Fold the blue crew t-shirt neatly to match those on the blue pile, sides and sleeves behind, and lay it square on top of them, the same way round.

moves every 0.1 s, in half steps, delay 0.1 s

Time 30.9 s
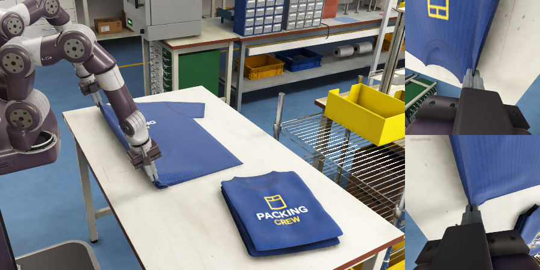C529 R463698522521597513584476549004e420579512 L385696658521597512416525451005e355579625

R470520480499500502500 L466520479
R467518480 L465518481501500503500
R466516479497500501500 L465516481
R467514480 L466514482499500502500
R469510481498500503500 L470510484499500502500
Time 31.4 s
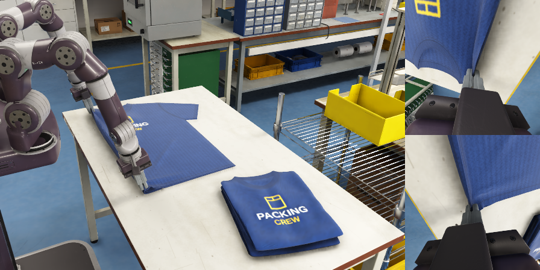C529 R456702517520597512584477549004e414583509 L377701654520597512416523451005e350583621

R474506485 L472506485498500503500
R479506488 L478504487
R483504490 L483504490
R488502493 L489502496
R491500495e494502499 L491500495e500500500
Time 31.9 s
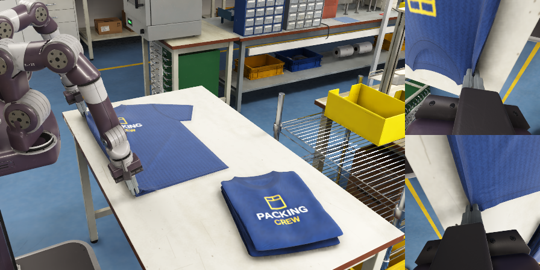C529 R450704514519598511584478549004e411584508 L371703650519598511416522451005e347584619

hold
hold
hold
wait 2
L499500502
hold
